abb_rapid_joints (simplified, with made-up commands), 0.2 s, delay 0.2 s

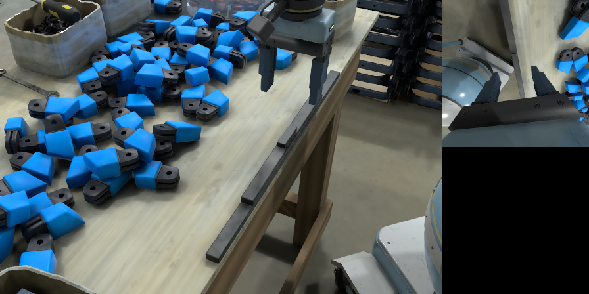R joints -90 25 3 120 -2 35 139, 145 540 125, 0 0 -100, 71 70 0, 66. Camera -424 818 541, 73 -21 -65, -30 -95 -2
MoveAbsJ [-89.5,24.8,2.5,119.7,-1.7,35.3,138.6], v10, fine, tool0;
g_MoveTo 66.0;

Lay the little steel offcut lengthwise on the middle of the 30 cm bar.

MoveAbsJ [-89.6,22.0,2.4,118.5,-1.6,39.7,138.5], v60, fine, tool0;
g_MoveTo 94.0;
